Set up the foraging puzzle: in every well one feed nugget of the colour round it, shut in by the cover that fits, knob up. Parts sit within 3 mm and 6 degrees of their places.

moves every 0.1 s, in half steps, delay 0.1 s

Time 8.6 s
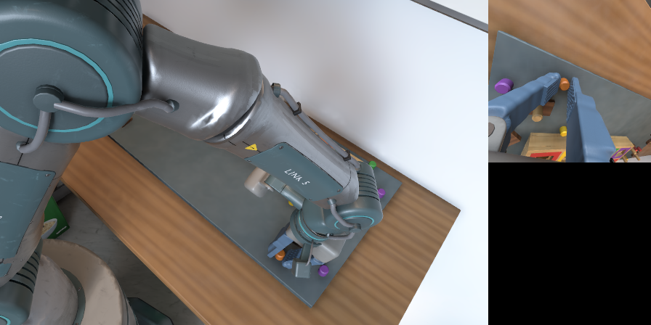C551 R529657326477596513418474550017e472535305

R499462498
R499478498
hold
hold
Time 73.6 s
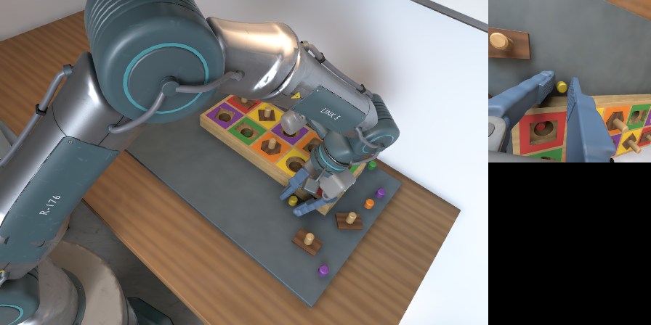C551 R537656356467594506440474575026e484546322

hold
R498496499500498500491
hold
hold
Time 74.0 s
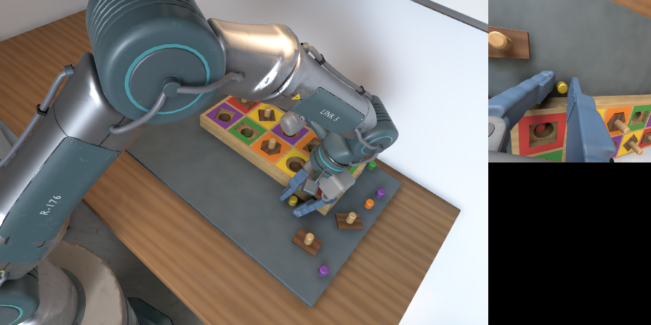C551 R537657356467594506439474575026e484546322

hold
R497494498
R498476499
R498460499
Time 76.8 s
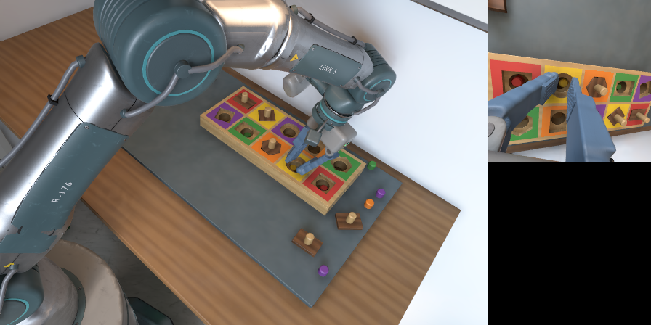C551 R540648375471596502438479576020e483549331

R500476483499502494500
R501458460498502489506
R502462431500500486500
R505480409500500483500
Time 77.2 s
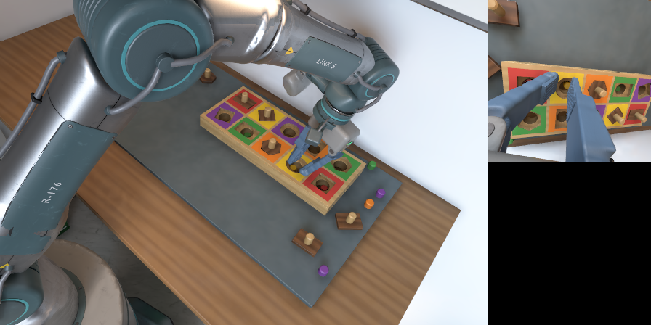C551 R541643367477597502438484576026e478543326

R508492398498502482500
R507496397497502483500
R507502399497500483500
R506510400497500483500
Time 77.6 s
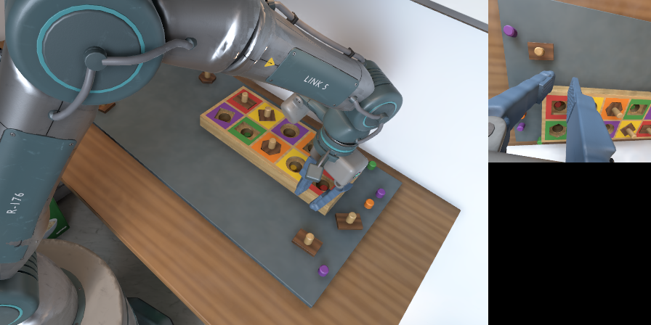C551 R543643345490599502437492577026e470536315

R504524425498502483500
R503532454498502486500
R499524482496500492500
hold
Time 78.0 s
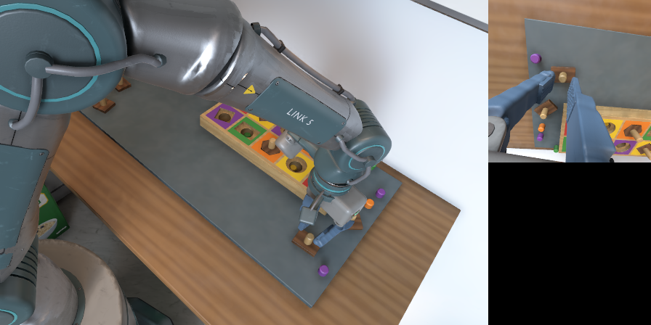C551 R544648333499600500437499578026e468533310

R497498500
hold
R498500499
R498518499
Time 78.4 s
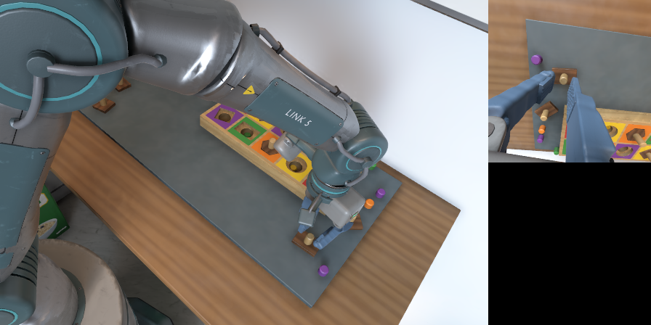C551 R544649334500600500437500578026e467533311

R500536497
R501534496
R500520497
R498506499501500498500
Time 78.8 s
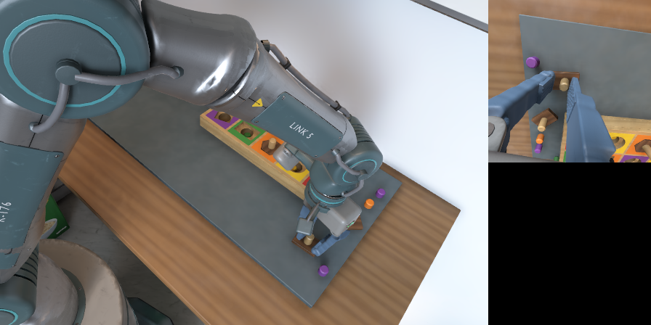C551 R545655333499600500437500578026e471536311

hold
hold
R497498500500500500486
hold
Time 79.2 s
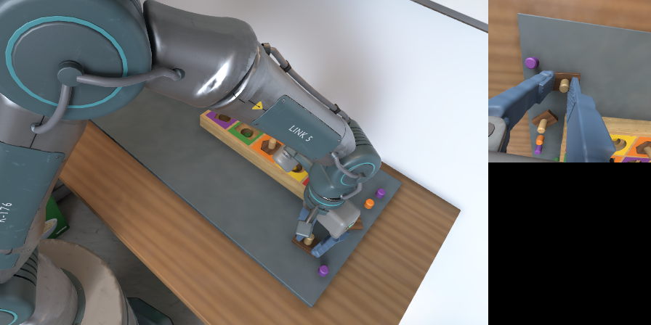C551 R544656333500600500437500578026e471536311

hold
R498496499
R498492499
R498476499
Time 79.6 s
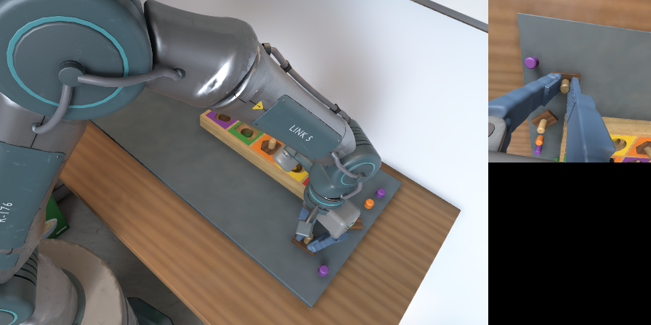C551 R545656333500600500437500578015e471536311

R497460500
R497468500
hold
R498498499
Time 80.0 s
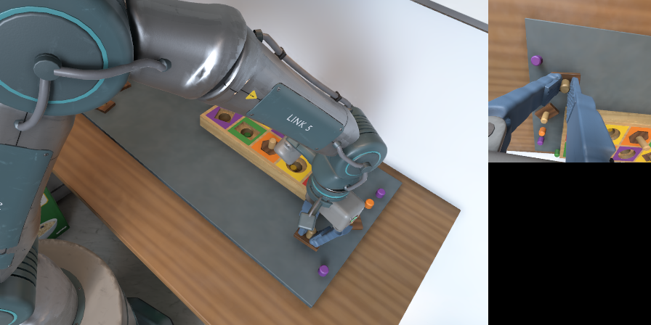C551 R544650333500600500437500578015e469534311

hold
R496492499
R489466507500502500500
R479438519
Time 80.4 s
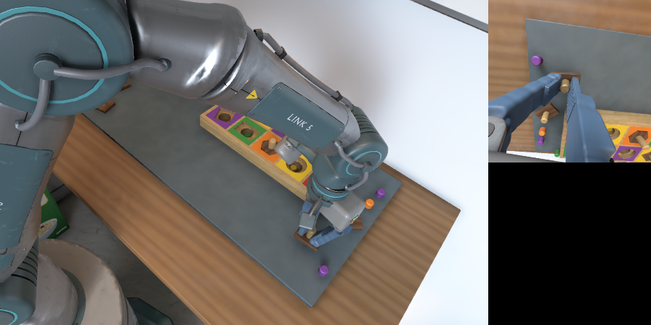C551 R544648334499600500438500578015e467533310

R459432542500502500500
R442444561500502500500
R437464577500502500500
R439480587502502501500
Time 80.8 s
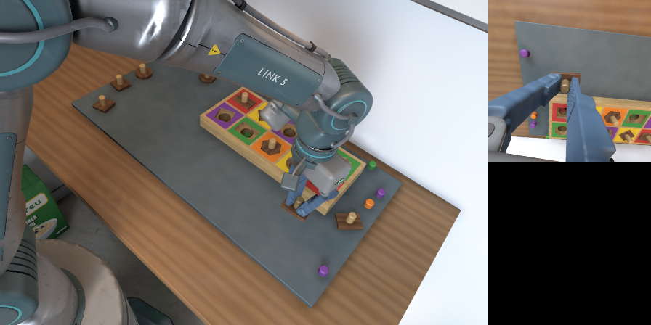C551 R533636346500600500439500579015e456529312

R443490595502502501500
R447496598502504501500
R453498600
R460498603
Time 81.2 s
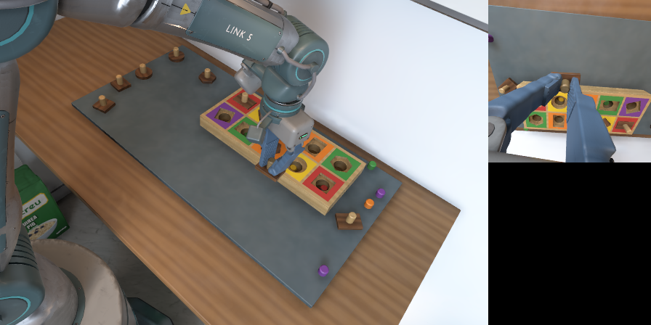C551 R522635367500600500440500580015e453529318

R467500605502502501500
R471504606
R477514605504502501500
R481526597504504501500
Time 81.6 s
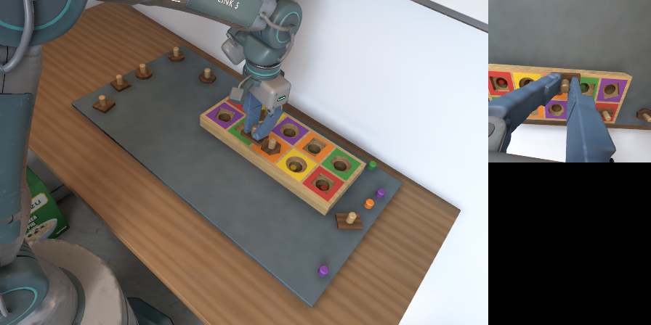C551 R516637390499600500442500581015e455533329

R488542568
R494550533
R499534509
hold
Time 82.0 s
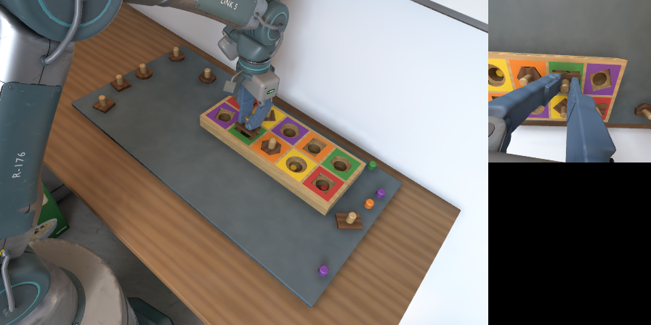C551 R515645400499600501443499582015e458537336

hold
R498498499
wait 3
R499498497
hold
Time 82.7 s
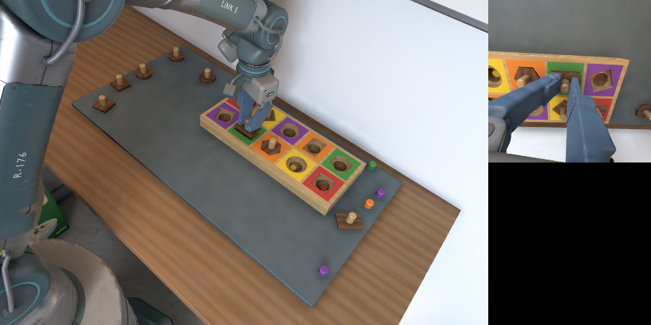C551 R515646400499600501443498582015e459537337

R498498499
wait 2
R498500499
R498504499500502500500
R498506499
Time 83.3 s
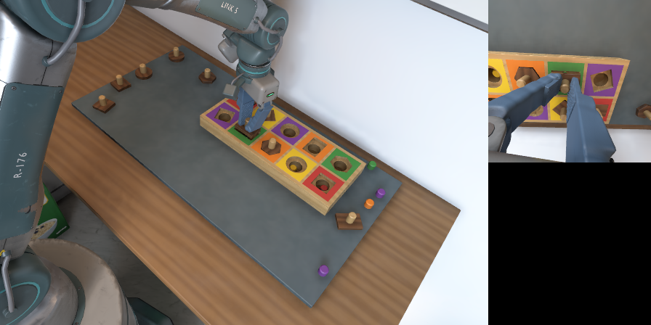C551 R515646400499600501443498582015e459538337

R498508499
hold
hold
hold
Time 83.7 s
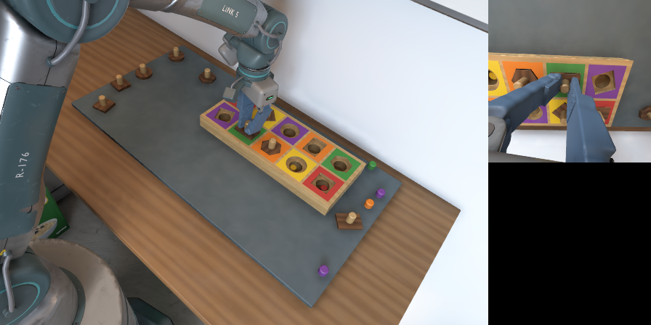C551 R515648400499600501443498582015e459538337

hold
R498502499
R498504499500500500511
hold
R498498499
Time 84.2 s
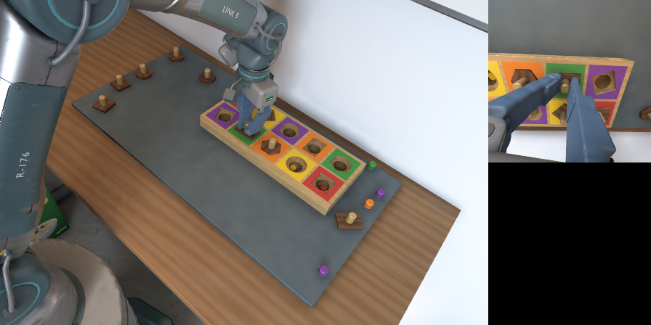C551 R515649400499600501443498582020e460538338

hold
hold
hold
R491470503
R476444510
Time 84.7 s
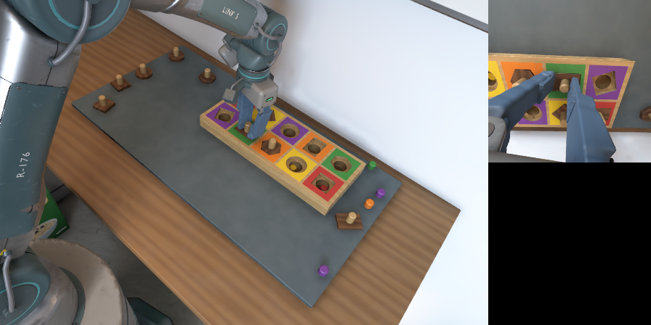C551 R515648400499600501443498582026e459538337

R444450515500498500500
R416476521
R402492523498498499500
R399496523500496500500
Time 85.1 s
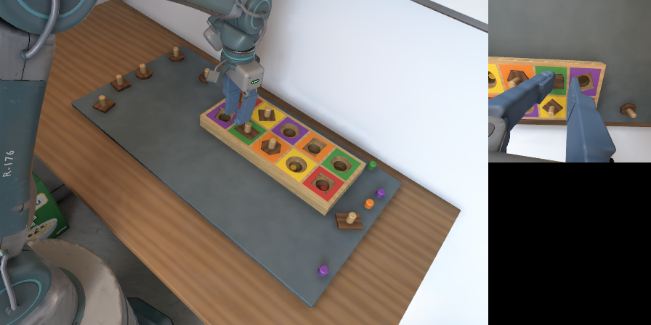C551 R501640404499600501443499582026e450533335

R398496524
R401496525500498500500
R402498523
R400498521500498503500
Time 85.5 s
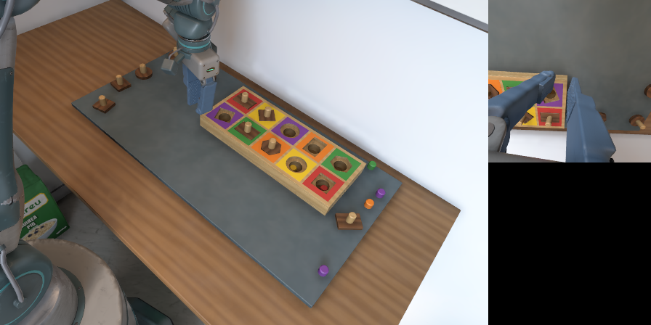C551 R480640409500600500441500581026e441531334

R402498522500498503500
R401498523
R402498524500498500500
R402496524
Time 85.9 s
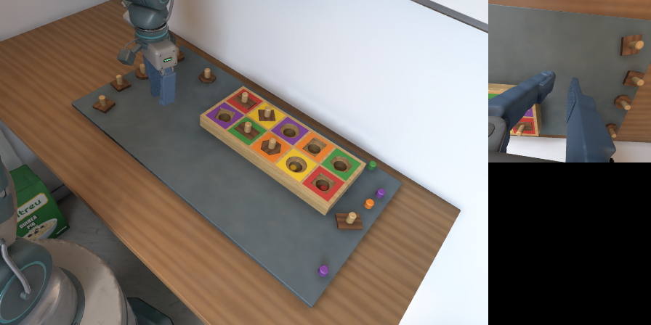C551 R458640414500600500440500580026e433530335

R402498523500498503500
R403502521500496503500
R404510522
R410520521
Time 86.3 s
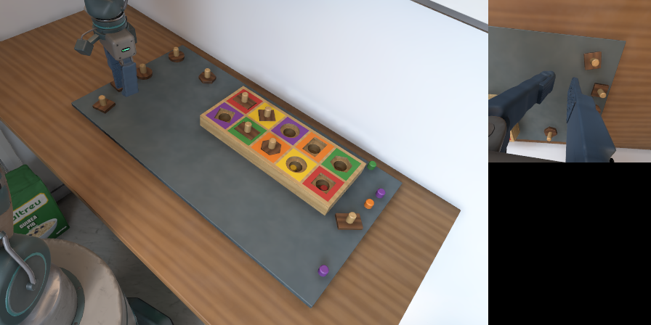C551 R437641420500600500438500579026e426531338

R438534514502498501500
R468540505
R490526500
R498508499
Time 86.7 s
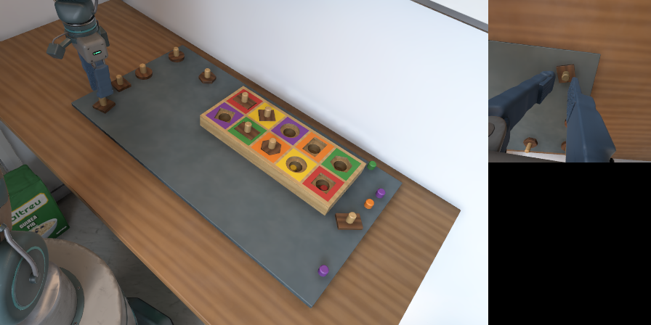C551 R425648423500600500437500578026e424533343

hold
hold
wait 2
R503496497
hold
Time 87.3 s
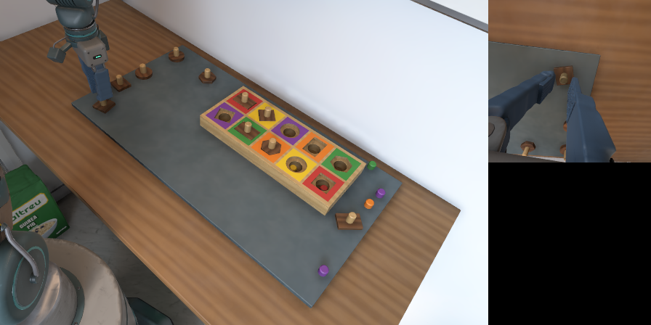C551 R425649423500600500437500578026e424533343

R503496497
hold
hold
R501518496
R501538496
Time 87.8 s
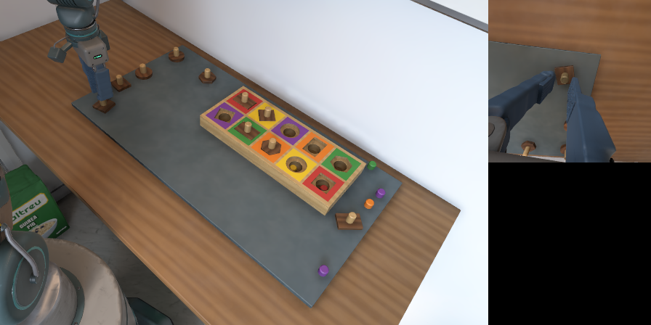C551 R425649423500600500437500578026e424533343

R501536496
R501518496
R502506494500500500500
hold
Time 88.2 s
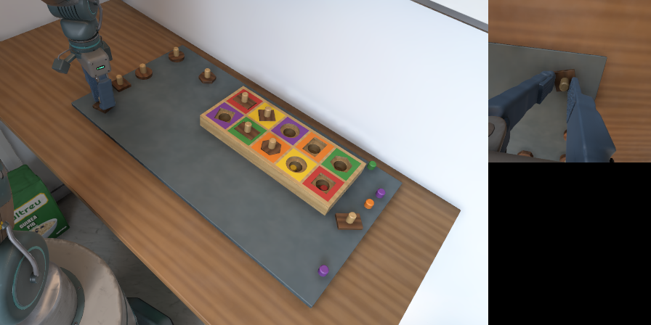C551 R425655422500600500437500578026e424535346

hold
R501496498500500500486
hold
hold
R500498497
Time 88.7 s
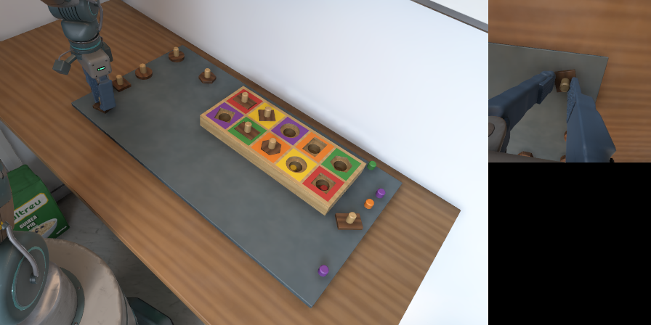C551 R426656422500600500437500578018e424535346

hold
hold
R500494497
R500476497
R501460498
